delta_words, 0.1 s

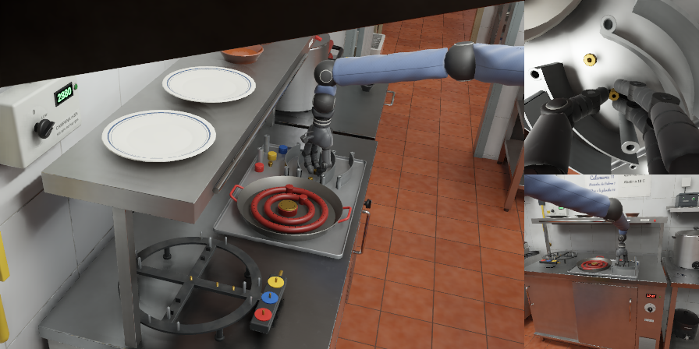R 252 1044 1803, 1 100 0, -54 0 84, 4, tips 0 -15 177, 15 12 179, -15 12 179. Base. Camera 1070, 3 51 86, 100 -5 0

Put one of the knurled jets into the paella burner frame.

R left 2 up 5 near 1 tipleft 1 close 4t500504498i500497498m500495498 B500500500
